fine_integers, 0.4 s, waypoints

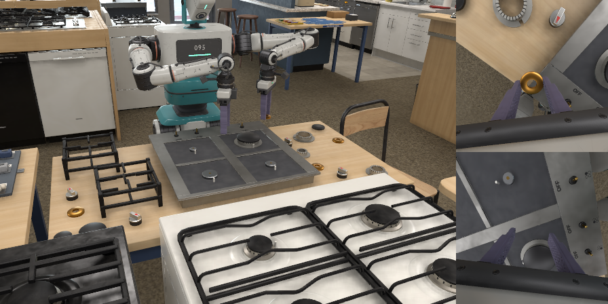R 442 19 923, 1 0 -100, -89 46 -1, 73. L 293 263 893, 0 1 -100, 74 -67 0, 48. Base. Camera 1798 -459 1529, -84 30 -45, 33 94 2
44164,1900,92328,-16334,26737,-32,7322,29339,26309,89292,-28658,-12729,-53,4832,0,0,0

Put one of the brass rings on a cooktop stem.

42714,-10011,92261,-17760,25944,-14,3012,30295,16639,89852,-28704,-12763,35,3844,-12,4,1
